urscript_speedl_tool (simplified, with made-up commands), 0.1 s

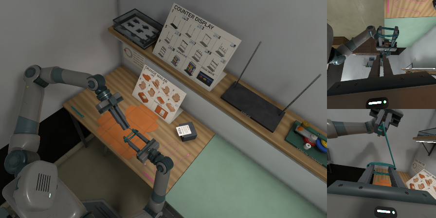R -69 1074 557, -74 9 67, 67 -3 74, 52. L -85 955 541, 59 53 -61, 63 16 76, 11. Base. Camera 2308, 9 82 57, 99 -11 0

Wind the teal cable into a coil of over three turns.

right: speedl(in_tool([0.011, -0.017, 0.001, -0.01, 0.16, 0.05]), a=5)
right: rq_move(148)
left: speedl(in_tool([0.183, -0.079, 0.117, 0.40, -0.50, -0.89]), a=5)
left: rq_move(255)
set_base([0.000, 0.000, 0.00])
